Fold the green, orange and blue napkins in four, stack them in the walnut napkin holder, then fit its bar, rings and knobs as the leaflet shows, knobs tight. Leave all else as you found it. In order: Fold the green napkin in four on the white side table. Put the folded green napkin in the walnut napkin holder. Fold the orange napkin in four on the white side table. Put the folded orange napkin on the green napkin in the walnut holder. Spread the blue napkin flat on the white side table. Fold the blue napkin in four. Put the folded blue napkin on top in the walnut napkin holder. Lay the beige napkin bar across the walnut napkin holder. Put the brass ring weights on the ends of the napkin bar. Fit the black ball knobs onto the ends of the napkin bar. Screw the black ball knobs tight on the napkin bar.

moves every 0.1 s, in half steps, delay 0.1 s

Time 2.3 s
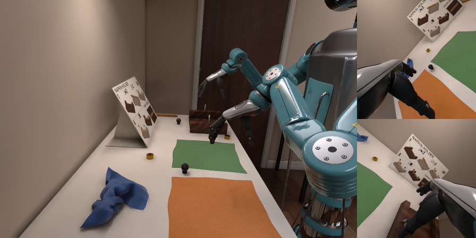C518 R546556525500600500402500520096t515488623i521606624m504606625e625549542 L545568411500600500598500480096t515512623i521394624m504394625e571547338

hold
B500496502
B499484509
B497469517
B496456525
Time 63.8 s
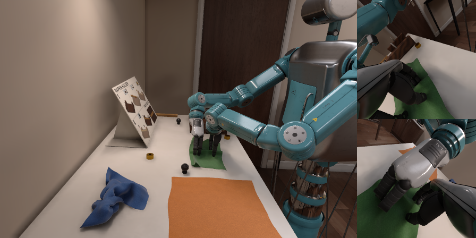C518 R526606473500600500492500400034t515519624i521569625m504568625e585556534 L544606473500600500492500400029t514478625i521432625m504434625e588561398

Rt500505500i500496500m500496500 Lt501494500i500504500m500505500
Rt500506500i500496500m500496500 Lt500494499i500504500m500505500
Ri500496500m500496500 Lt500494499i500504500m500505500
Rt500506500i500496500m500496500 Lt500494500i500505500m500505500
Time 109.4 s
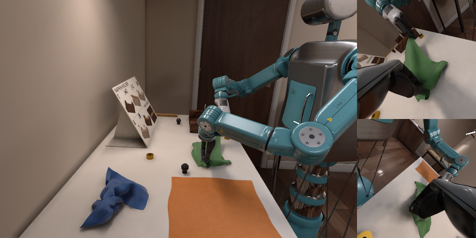C518 R557588497500600500494500400000t516538624i517550625m503548625e602553575 L533602447500600500501500400000t513463625i518449626m504447625e589557384

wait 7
R498486500 L502492498
R498472498 L506482497
R496450496 L510466497
R495434493500502500500 L514454497
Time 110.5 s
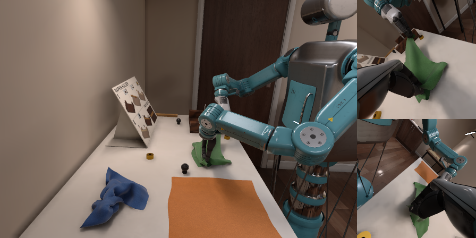C518 R557584497500600500494500400000t516538624i517550625m503548625e601552575 L534600447500600500501500400000t513463625i518449626m504447625e589556383

R493424493 L516446498
R493422493500504498500 L519444496
R493424493 L519444496
R495430493500502500500 L516450498
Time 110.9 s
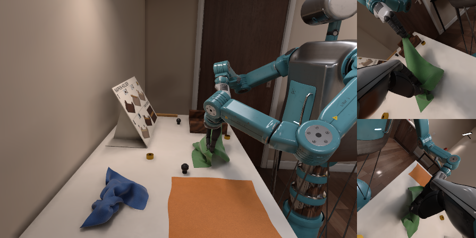C518 R555568495500600500492500400000t516538624i517550625m503548625e595546573 L537589446500600500501500400000t513463625i518449626m504448625e589554380

R496446496 L512462497
R496464498500502500500 L508474499
R498482498
L502496500
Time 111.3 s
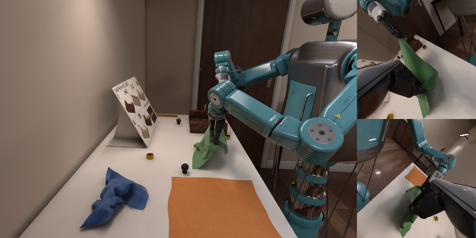C518 R555558494500600500490500400000t516538624i517550625m503548625e590541572 L540581446500600500501500400000t513462625i518449626m504448625e588552378

hold
hold
hold
hold
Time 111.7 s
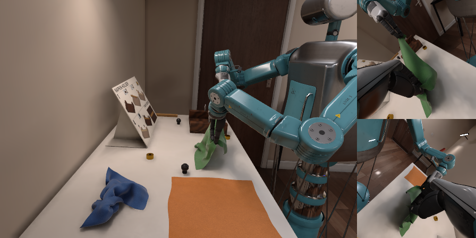C518 R555558494500600500490500400000t516538624i517550625m503548625e590541572 L540581446500600500501500400000t514462625i518449626m504448625e588552377

hold
hold
hold
hold
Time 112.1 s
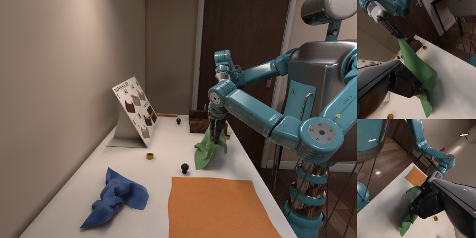C518 R555558494500600500490500400000t516538624i517550625m503548625e590541572 L540581446500600500501500400000t514462625i518449626m504448625e588552377

hold
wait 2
R506502499 L506504497
R514506497 L515506495
R522512496 L523512494
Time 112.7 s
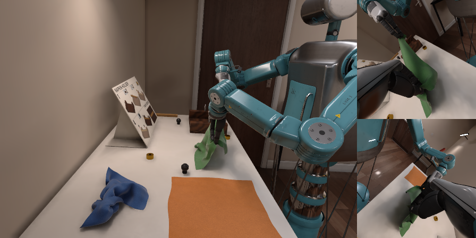C518 R556558494500600500490500400000t516538624i517550625m503548625e590542572 L541581446500600500501500400000t514462625i518449626m504448625e589552376

R527518495 L525518494
R516526498 L515524495
R502532500 L500528498
R485534505 L484528502
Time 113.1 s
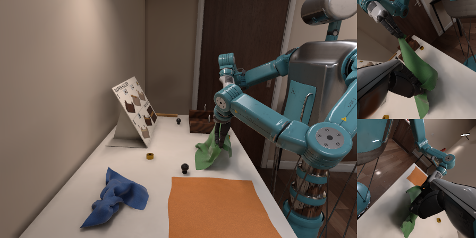C518 R560562493500600500490500400000t516538624i517550625m503548625e592544573 L545585445500600500501500400000t514462625i518449626m504448625e592554375

R473534509 L471524505
R467532511 L465520507
R467532511 L463518508
R469534513 L463520508
